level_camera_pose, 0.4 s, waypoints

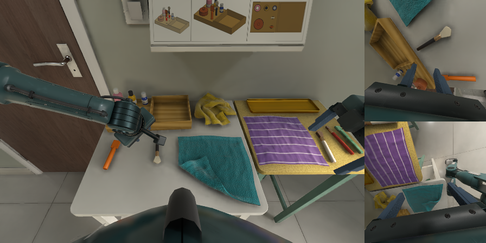R 354 332 238, -17 98 9, 0 9 -100, 110. L -138 433 368, -5 86 51, -67 35 -65, 44. Base. Head 0 46. Camera 538, 0 72 70, 100 0 0
R589583310483598509500509400110 L466608342495586551433535435044 B500500500 E500500

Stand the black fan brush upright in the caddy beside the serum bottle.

L472610337494584554408516465044
